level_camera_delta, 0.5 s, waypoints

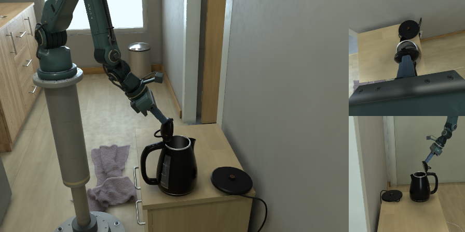R -35 509 917, 57 81 11, 19 0 -98, 0. Camera 793, 0 48 88, 100 -1 0

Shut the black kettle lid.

R559534517501500494500
